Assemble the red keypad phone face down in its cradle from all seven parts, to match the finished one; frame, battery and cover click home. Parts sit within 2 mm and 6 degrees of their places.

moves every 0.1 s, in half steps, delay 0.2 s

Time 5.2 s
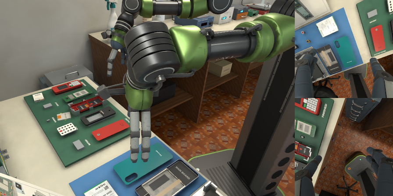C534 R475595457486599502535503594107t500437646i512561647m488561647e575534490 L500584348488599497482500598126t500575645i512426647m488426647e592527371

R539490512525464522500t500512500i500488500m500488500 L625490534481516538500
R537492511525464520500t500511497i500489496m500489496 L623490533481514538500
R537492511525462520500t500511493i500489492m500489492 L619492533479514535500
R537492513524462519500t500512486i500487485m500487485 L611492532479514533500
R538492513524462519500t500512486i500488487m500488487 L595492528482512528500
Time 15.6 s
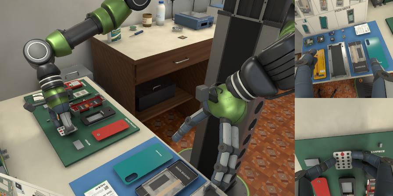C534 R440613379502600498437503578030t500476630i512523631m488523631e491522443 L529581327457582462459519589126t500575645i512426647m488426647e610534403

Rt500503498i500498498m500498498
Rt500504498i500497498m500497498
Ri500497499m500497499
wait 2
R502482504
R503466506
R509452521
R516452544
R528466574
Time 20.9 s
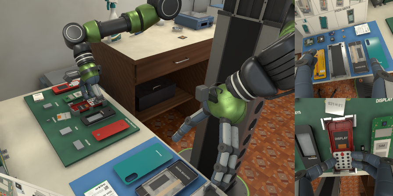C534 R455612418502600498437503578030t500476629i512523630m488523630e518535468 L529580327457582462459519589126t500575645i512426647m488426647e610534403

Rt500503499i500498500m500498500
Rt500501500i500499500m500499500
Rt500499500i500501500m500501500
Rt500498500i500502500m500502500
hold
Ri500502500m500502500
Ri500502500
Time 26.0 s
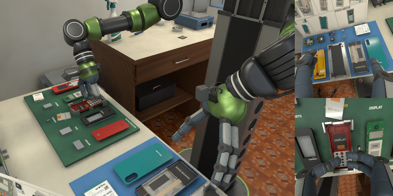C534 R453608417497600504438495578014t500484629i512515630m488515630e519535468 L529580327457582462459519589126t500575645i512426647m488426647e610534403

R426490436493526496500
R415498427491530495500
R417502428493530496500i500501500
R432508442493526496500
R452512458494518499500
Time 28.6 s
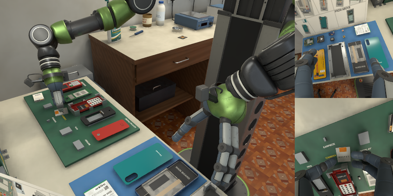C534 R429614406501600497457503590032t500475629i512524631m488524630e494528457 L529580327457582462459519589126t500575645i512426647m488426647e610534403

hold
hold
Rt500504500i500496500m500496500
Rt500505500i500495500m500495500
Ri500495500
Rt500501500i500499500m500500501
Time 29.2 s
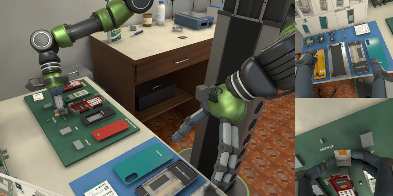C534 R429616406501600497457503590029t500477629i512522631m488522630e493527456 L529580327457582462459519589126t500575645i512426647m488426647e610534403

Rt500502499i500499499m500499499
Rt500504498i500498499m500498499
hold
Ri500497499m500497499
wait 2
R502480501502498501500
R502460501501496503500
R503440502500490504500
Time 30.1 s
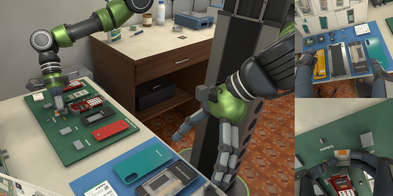C534 R429615406501600498457503590025t500478629i512521631m488521631e493527456 L529580327457582462459519589126t500575645i512426647m488426647e610534403

R508436502497480505500
R510450503496468507500
R511470504495458509500
R511486504496452511500
R511494504496450511500
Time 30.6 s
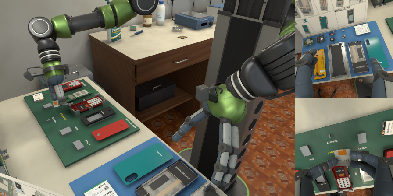C534 R430605406497600496443502582025t500478629i512521631m488521631e497529458 L530580327457582462459519589126t500575645i512426647m488426647e610534403

R512496503497450512500
R512496503497450512500
R514496504500450512500
R511494504500450512500
R511494504502450513500
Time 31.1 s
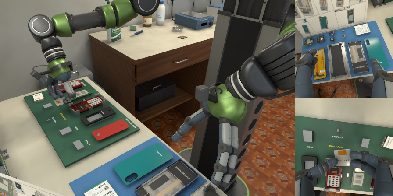C534 R432604406491599492418497557025t500478629i512521631m488521631e498530458 L529580327457582462459519589126t500575645i512426647m488426647e610534403

R511496504502450513500
R512496503502450513500
R514498504502448513500
R511496504504450514500
R511498504505450512500
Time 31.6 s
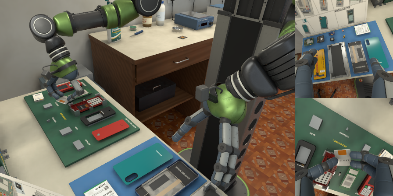C534 R434604407486598488404489525025t500478629i512521631m488521631e500530458 L529581327457582462459519589126t500575645i512426647m488426647e610534403

R511498504506450513500
R513498505506450513500
R513498505506450513500
R512498503506450513500
R512498503507450511500
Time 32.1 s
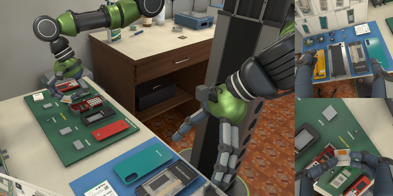C534 R436603408481597486403479489025t500478629i512521631m488521631e503531457 L529581327457582462459519589126t500575645i512426647m488426647e610534403

R511498504509450512500
R511500504510450510500
R511500504510450510500
R511500504511450509500
R512498503511450509500
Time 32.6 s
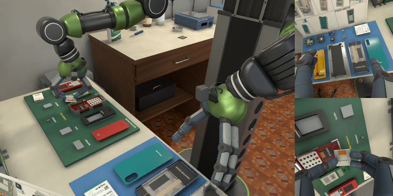C534 R438604408479596484415474455025t500478629i512521631m488521631e505532457 L529580327457582462459519589126t500575645i512426647m488426647e610534403

R511498504511450509500
R512498503511450509500
R511498504512450507500
R511498504513450505500
R510498503514450504500
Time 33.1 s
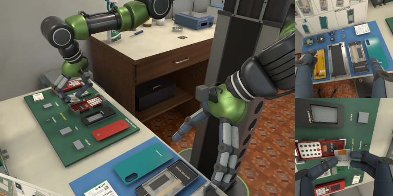C534 R440604409479596484438474426025t500478629i512521631m488521631e508532457 L529580327457582462459519589126t500575645i512426647m488426647e610534403

R510498503514452504500
R511498502515452502500
R511500504513450501500
R511500504514450499500
R511502504514450499500
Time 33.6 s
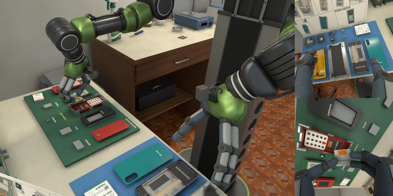C534 R442603409482598487468482407025t500478629i512521631m488521631e510533457 L529581327457582462459519589126t500575645i512426647m488426647e610534403

R510500503514450499500
R510502503513450498500
R510502503511450497500
R511502504511450497500
R510502503512450495500
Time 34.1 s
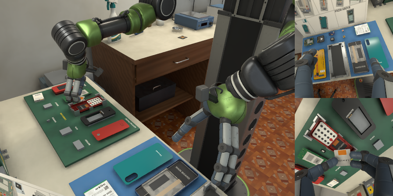C534 R444604410488599491503491400025t500478629i512521631m488521631e512533457 L529581327457582462459519589126t500575645i512426647m488426647e610534403

R510500503512450495500
R510502503510450494500
R510502503511450493500
R510502503509450492500
R510504503509452492500
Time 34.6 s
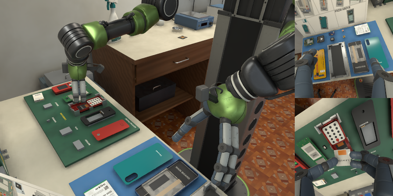C534 R446605410494600495538498407025t500478629i512521631m488521631e515534458 L529581327457582462459519589126t500575645i512426647m488426647e610534403

R510514503507458492500
R508526502506468494500
R503532502502480497500
R502532501501490498500
R502522501
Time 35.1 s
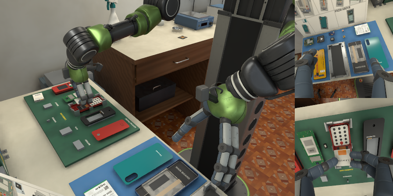C534 R447608411500600500561500421025t500478629i512521631m488521631e516534459 L529580327457582462459519589126t500575645i512426647m488426647e610534403

R502512501
hold
hold
Ri500496498m500498500
hold
hold
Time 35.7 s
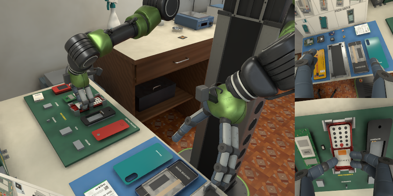C534 R447611411501600500563500422025t500478629i512521631m488521631e515534458 L529580327457582462459519589126t500575645i512426647m488426647e610534403

R502500501
R502502501500498500500
hold
R502502501
R502504501
hold
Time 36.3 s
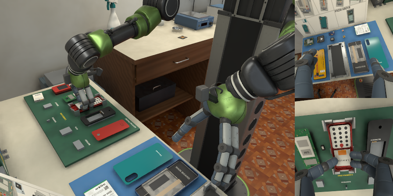C534 R447612411501600500563500423025t500478629i512521631m488521631e515534458 L529581327457582462459519589126t500575645i512426647m488426647e610534403

hold
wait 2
Rt500502499i500498499m500499500
Rt500500501i500499500m500499500
Rt500498500i500502500m500502500
hold
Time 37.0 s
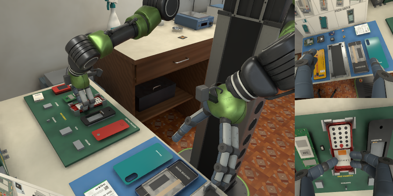C534 R447612411501600500563500423025t500478629i512521631m488521631e515534458 L529581327457582462459519589126t500575645i512426647m488426647e610534403

Rm500503500
Rt500499500
Ri500501500
hold
Rm500500499
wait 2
R502482501
R501466503t500496500i500504500m500504500
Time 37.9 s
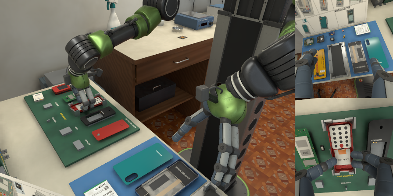C534 R447612411501600500563500423030t500476629i512523631m488523630e515534458 L529581327457582462459519589126t500575645i512426647m488426647e610534403

R501456505498494499500t500492500i500508500m500507500
R502460508496486495500i500507500m500507500
R505474515492474493500
R507486520492464491500
R507494525490458490500
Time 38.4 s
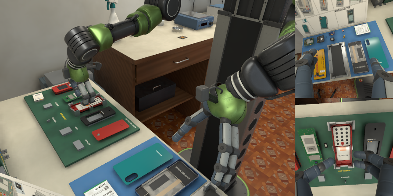C534 R448606412503600498568497427044t500469630i512530631m488530631e517534461 L529581327457582462459519589126t500575645i512426647m488426647e610534403

R508498526491454488500
R507498525489454487500
R507500525491454488500
R507500525492454486500
R508500526492454486500
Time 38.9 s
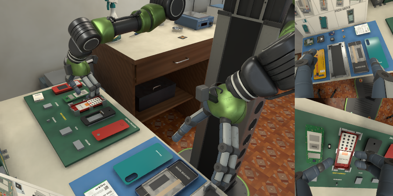C534 R449605416513599494586486452045t500468630i512530631m488531631e522536467 L529580327457582462459519589126t500575645i512426647m488426647e610534403

R507498525493454484500
R507498525495454485500
R508498523497452485500
R508500523497452485500
R508500523498454483500
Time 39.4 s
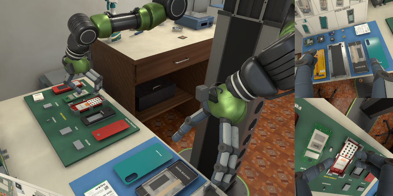C534 R450605421525597496595474483045t500468630i512530631m488531631e524536469 L529580327457582462459519589126t500575645i512426647m488426647e610534403

R508500523500454484500
R508500523500454484500
R507502520502456485500
R506508517501464487500
R505514515501474491500
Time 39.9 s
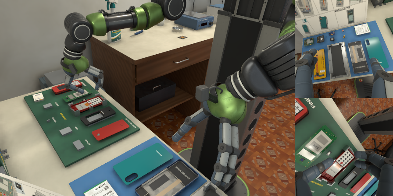C534 R452605426536593506592463514045t500468630i512530631m488531631e522536469 L529580327457582462459519589126t500575645i512426647m488426647e610534403

R504514509501484494500
hold
hold
hold
hold
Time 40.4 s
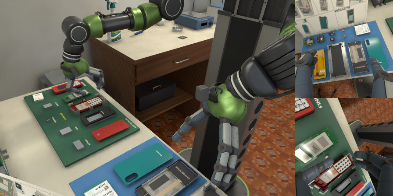C534 R453607427540591511588459525045t500468630i512530631m488531631e520535468 L529580327457582462459519589126t500575645i512426647m488426647e610534403

R502504501
R502510501
R502516501
R502518501
R502518501
R500516500499500502500
R502512501
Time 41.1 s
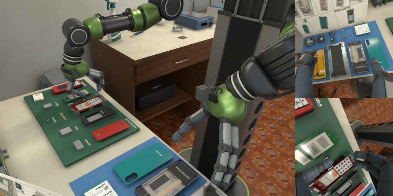C534 R453610427540591511588459525045t500468630i512530631m488531631e520535468 L529581327457582462459519589126t500575645i512426647m488426647e610534403

R502510501
hold
R502504501
R498502499
R498502496
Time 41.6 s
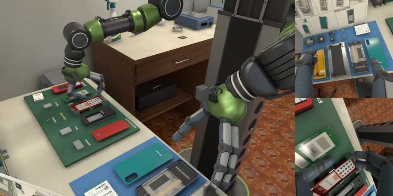C534 R453612427539591511588460525044t500469629i512530631m488531631e520535467 L529580327457582462459519589126t500575645i512426647m488426647e610534403

R491502492t500498501
R486500487
R481500482t500497501
R477500480
R475500476
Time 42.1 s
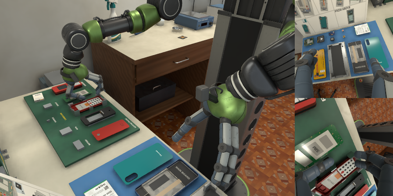C534 R451613426539591511588460525044t500470629i512530631m488531631e517535466 L529581327457582462459519589126t500575645i512426647m488426647e610534403

R473500475
R471500474t500499501
R471500474
R471498474
R473500475
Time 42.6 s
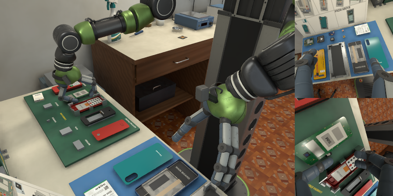C534 R445613421539591511588459525045t500468629i512530631m488531631e510533462 L529580327457582462459519589126t500575645i512426647m488426647e610534403

R473498475
R473500475
R473500475t500499500
R475498476
R481498482
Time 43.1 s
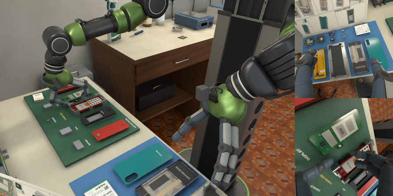C534 R439613415539591511588459525045t500469630i512530631m488531631e503531457 L529580327457582462459519589126t500575645i512426647m488426647e610534403

R485498486
hold
R496498495
R500494500
R500486500
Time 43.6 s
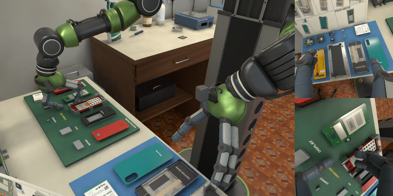C534 R435613412539591511588459525045t500468630i512530631m488531631e499529454 L529581327457582462459519589126t500575645i512426647m488426647e610534403

R502474501
R502468501t500501500
R502472501
hold
hold
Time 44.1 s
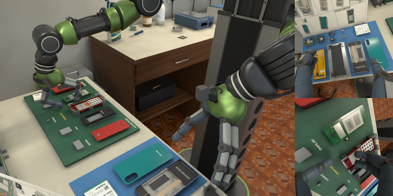C534 R435609412539591511588460525046t500468630i512530631m488531631e500530455 L529580327457582462459519589126t500575645i512426647m488426647e610534403

hold
hold
R502488501500504500500
R502480504500508500500
R502480504499518502500
R501488505499530502500
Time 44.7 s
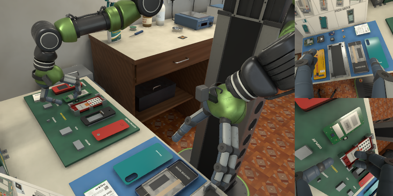C534 R435607412539591511588459524045t500469630i512530631m488531631e501530455 L529581327457582462459519589126t500575645i512426647m488426647e610534403

R503494506499540502500
R502498508499546502500
R502498508498550503500
R502498508498550503500
R502498508500550504500
